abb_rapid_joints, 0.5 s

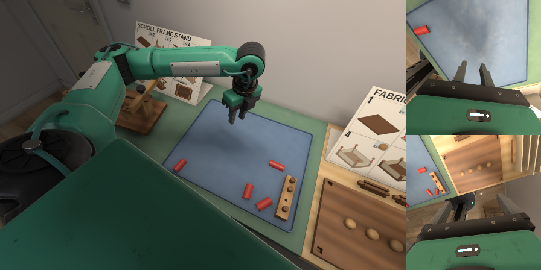R joints 117 65 -93 119 -70 103 -125, 462 -320 387, 0 0 -100, 0 -100 0, 110. L joints 73 46 -73 114 -99 99 -47, 521 204 189, -1 1 -100, 92 -39 -1, 32. Torso joints 668. Base. Head 37 53. Camera 115 44 650, 48 36 -80, 60 -80 0
T_ROB_R: MoveAbsJ [116.5,65.1,-93.4,118.5,-70.1,102.6,-124.7], vmax, fine, tool0;
T_ROB_R: g_MoveTo 110.0;
T_ROB_L: MoveAbsJ [72.8,46.5,-73.4,114.4,-99.2,99.2,-47.2], vmax, fine, tool0;
T_ROB_L: g_MoveTo 32.3;
Set_torso [667.6];
Set_base [0.0,0.0,0.0];
Set_head [36.6,52.8];

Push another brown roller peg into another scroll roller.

T_ROB_R: MoveAbsJ [116.5,65.2,-93.4,118.5,-70.1,102.6,-124.7], vmax, fine, tool0;
T_ROB_L: MoveAbsJ [71.4,30.6,-77.4,110.0,-104.3,98.5,-40.3], vmax, fine, tool0;
Set_head [36.5,52.8];
